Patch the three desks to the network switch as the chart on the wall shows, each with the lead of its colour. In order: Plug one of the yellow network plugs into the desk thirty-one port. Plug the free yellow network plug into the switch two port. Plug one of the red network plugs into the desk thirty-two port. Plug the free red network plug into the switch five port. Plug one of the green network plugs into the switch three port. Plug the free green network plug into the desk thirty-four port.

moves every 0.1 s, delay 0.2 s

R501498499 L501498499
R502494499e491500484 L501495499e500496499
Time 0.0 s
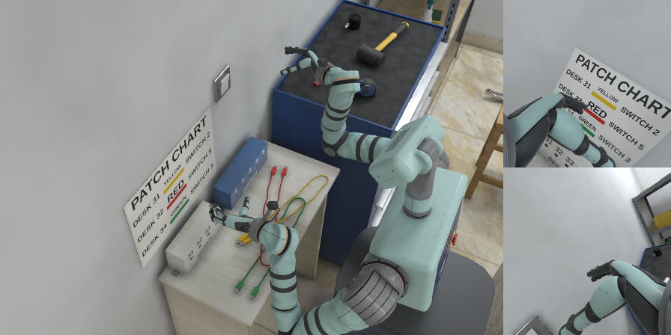C550 R523751569404521518517497598080t513490603i518589604m503590605e565816548 L482802478477525594597495525081t513510603i518411604m503411605e526855406

R503486498500500501500e479493456 L502487499e501488498
R503478497e477482441 L502478498500500501500e502479497
R503474497e482473440 L502474497e503475496
R502476498e488469444 L502476498e503475496
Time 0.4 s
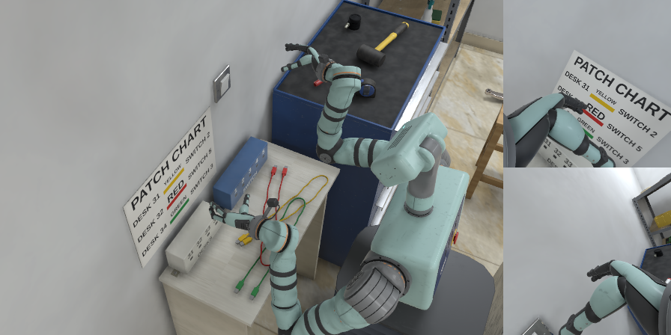C550 R524745568404520517517497599080t513490603i518589604m503590605e557811532 L482797478477524594597495525081t513510603i518411604m503411605e526849406

R500482500e493471449 L501482500e504478494
R498491502e496476455 L500489502500500499500e504484493
R498499502500501499500e497485466 L499497502
Re498495484
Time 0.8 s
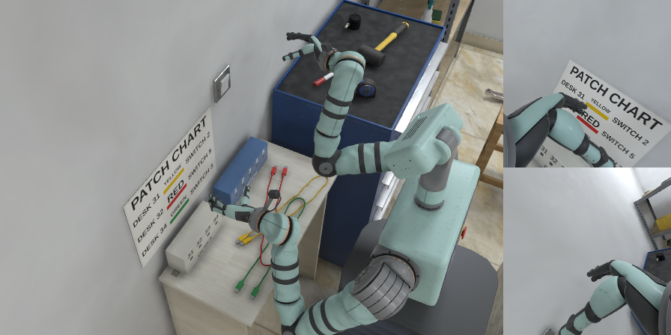C550 R524737568404520517517497599080t513490603i518589604m503590605e553797509 L483789477477524594597495525081t513510603i518411604m503411605e528840404

R500500501
hold
hold
hold
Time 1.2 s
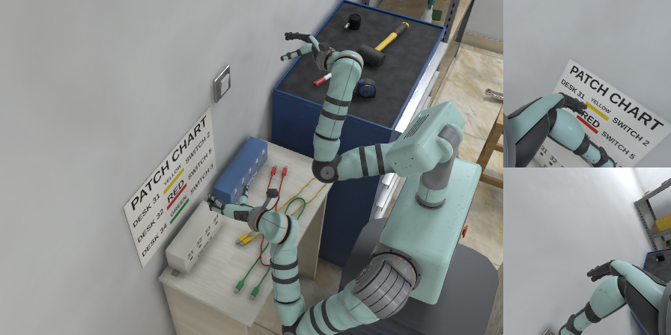C550 R523738568404521517517497598080t513490603i518589604m503590605e552796505 L482789478477525594597494525081t513510603i518411604m503411605e528840404

Li499500500m500511500
Li497500500m500533492
Li496500500m501547473
Li496500500m502539461
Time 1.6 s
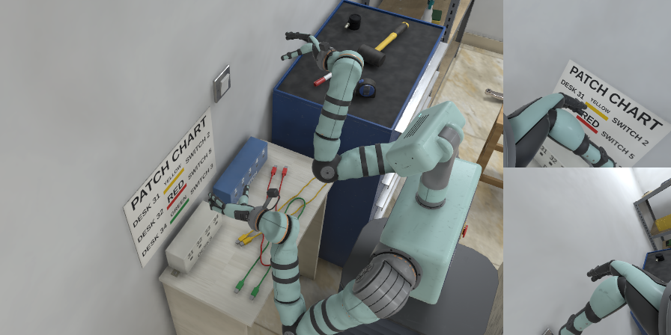C550 R523738568404521518517497598080t513490603i518589604m503590605e552796505 L482789478477525594597495525080t513510603i517411604m503425604e528840404

Lm502519467
hold
Lm500501494
hold
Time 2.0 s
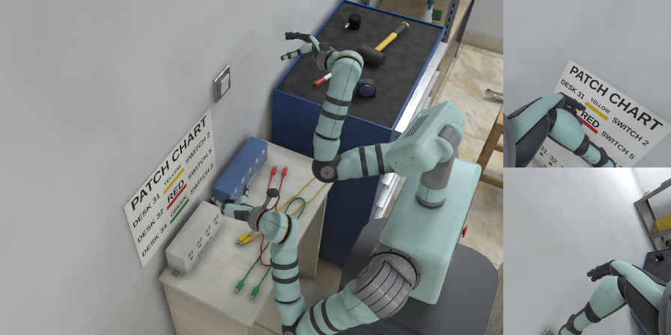C550 R523738568404521518517497598080t513490603i518589604m503590605e552796505 L482789478477525594597495525061t513511603i513411604m505463564e528840404

L502498501499501501500
L508499506494504505500
L519501516483509513500
L530506526470516522500
